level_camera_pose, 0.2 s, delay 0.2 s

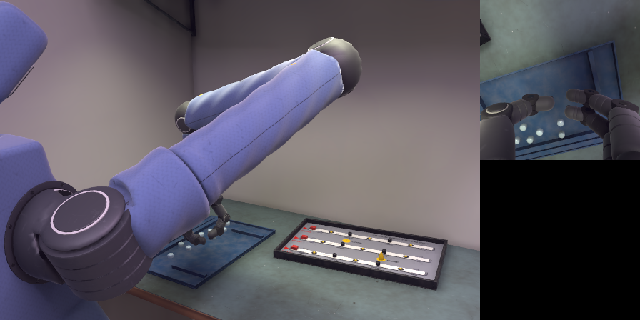R -116 569 1259, 1 100 0, -81 1 -58, 17, tips 0 -20 158, 15 19 160, -15 19 160. Base. Camera 635, -1 26 97, 100 3 0
R471642565501600500419501442017t500500500i500500500m500500500 B500500500

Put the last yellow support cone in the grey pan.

R446642567501600500422501437017
